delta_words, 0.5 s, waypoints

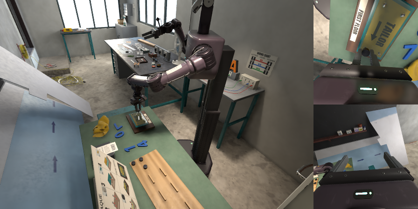R -96 291 1407, -93 29 -21, -22 2 98, 110. L -139 792 1071, 0 100 0, -73 0 -68, 24. Base. Camera 878, 1 57 82, 100 -2 0

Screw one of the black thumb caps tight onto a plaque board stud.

R up 1 near 2 tipaway 0 L down 3 near 1 tipaway 0 close 10 B500500500
